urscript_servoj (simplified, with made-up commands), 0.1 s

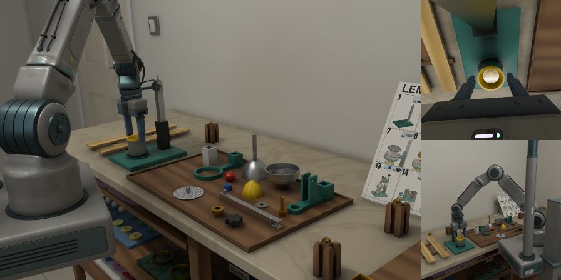R joints -50 38 10 100 -8 43 48, 344 444 87, 0 0 -100, 28 -96 0, 68. Torso joints 575. Camera 77 -929 486, 34 89 -30, 93 -37 -6
servoj([-0.8763, 0.6656, 0.1688, 1.7374, -0.1478, 0.7551, 0.8386])
rq_move(96)
set_torso([0.575])

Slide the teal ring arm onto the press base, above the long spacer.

servoj([-0.8654, 0.6420, 0.1729, 1.7390, -0.1433, 0.7762, 0.8279])
